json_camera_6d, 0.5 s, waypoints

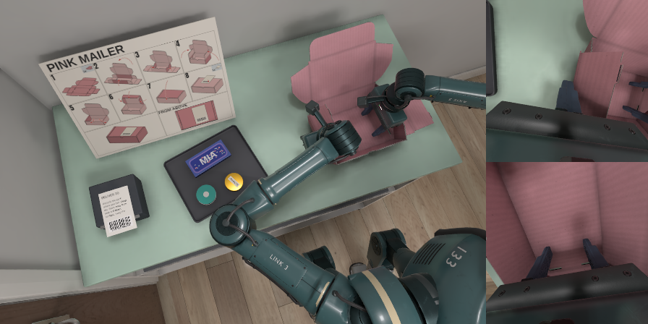R 376 -116 1024, -9 33 94, -34 -90 28, 60. L 195 -66 952, -8 -7 99, 94 -34 5, 0. Base. Camera 958, 0 -30 -95
{"right": {"position": [0.376, -0.116, 1.024], "rotation": [-0.937, 0.295, -0.190, -0.340, -0.897, 0.282], "gripper": 0.060}, "left": {"position": [0.195, -0.066, 0.952], "rotation": [-0.337, -0.937, -0.094, 0.938, -0.343, 0.054], "gripper": 0.000}, "base": [0.000, 0.000, 0.000]}

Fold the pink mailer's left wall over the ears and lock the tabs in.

{"right": {"position": [0.377, -0.111, 1.040], "rotation": [-0.935, 0.292, -0.199, -0.341, -0.896, 0.286], "gripper": 0.060}, "left": {"position": [0.133, -0.048, 0.942], "rotation": [-0.439, -0.894, -0.090, 0.883, -0.411, -0.226], "gripper": 0.000}, "base": [0.000, 0.000, 0.000]}
